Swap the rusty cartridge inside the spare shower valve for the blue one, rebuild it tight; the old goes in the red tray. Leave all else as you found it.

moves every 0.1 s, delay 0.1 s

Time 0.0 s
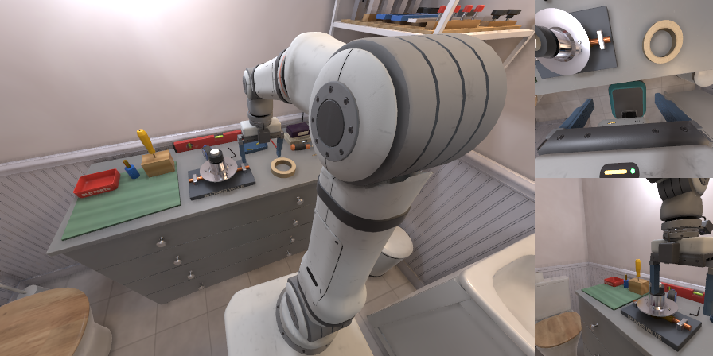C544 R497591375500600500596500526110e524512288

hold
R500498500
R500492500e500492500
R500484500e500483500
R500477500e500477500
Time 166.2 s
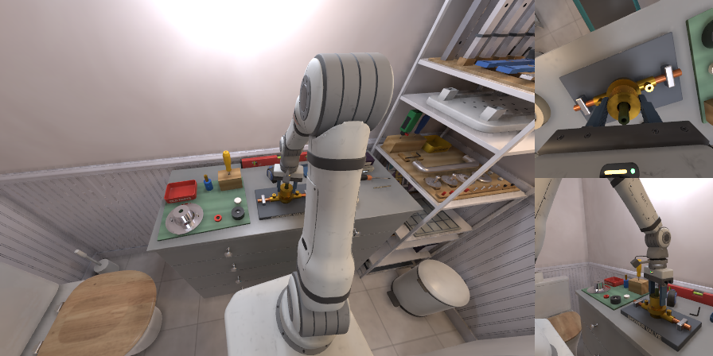C544 R522643383500600500401500513052e525520315

R500500500
hold
hold
R500500500500513500500
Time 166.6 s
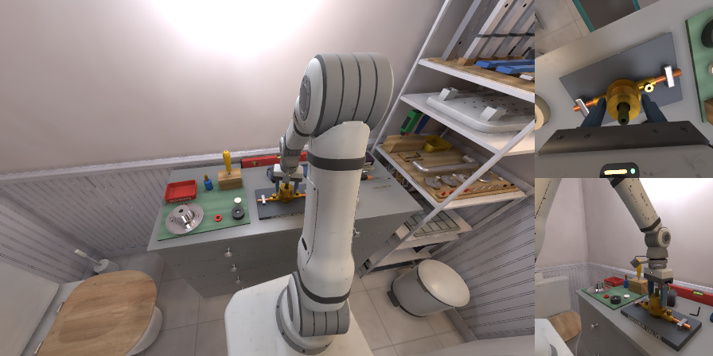C544 R522643383500600500401500513063e525520316

R500500500500535500500
R500500500500552500500
R500499500500558500500
R500499499500559500500
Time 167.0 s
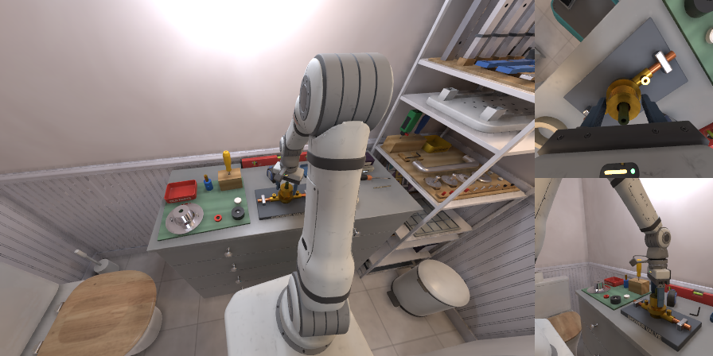C544 R522643383500600500415500553063e525520316

R500500500500559500500
R500500500500559500500
R500500500500559500500
R500500499500559500500
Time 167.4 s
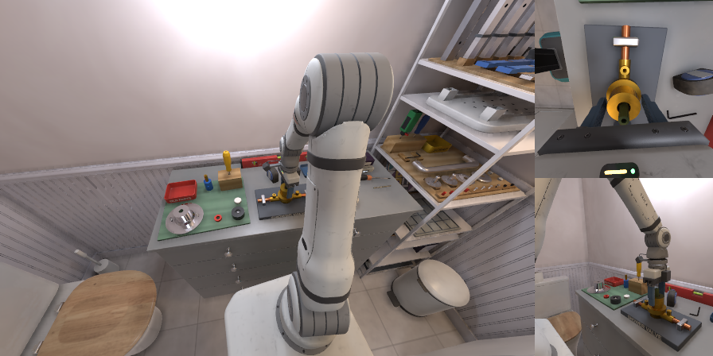C544 R522643383500600500484500599063e525520315

R500500500500558500500
R500500500499558500500
R500500500499559500500
R500500500500559500500
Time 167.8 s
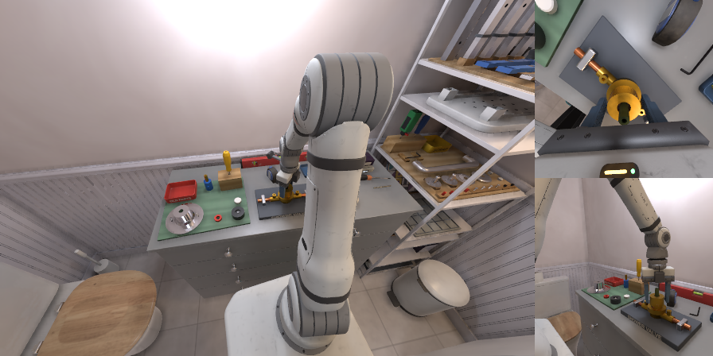C544 R522643383500600500563500578063e525520316

R500499500501559500500
R500499500500559500500
R500500500500559500500
R500500500500559500500
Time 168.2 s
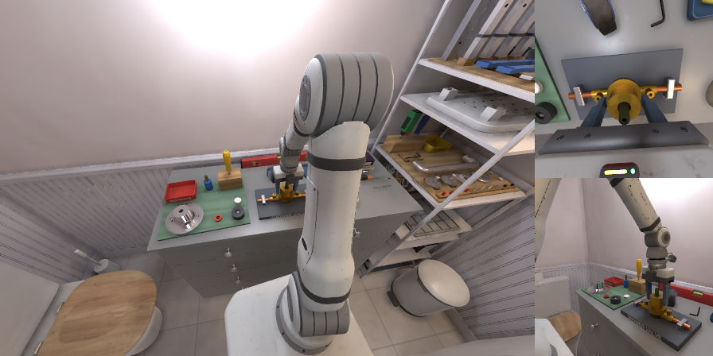C544 R522643383500600500600500504063e525520316

R500500500500559500500
R500500500500559500500
R500500500500559500500
R500500500500559500500
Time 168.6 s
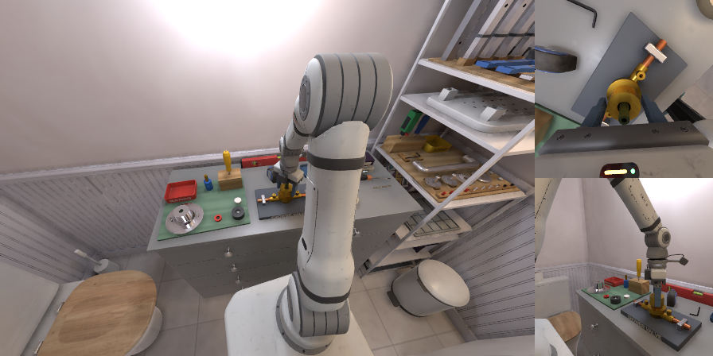C544 R522643383500600500569500428063e525520316

R500499499500559500500
R500500500500558500500
R500500500500558500500
R500500500500559500500
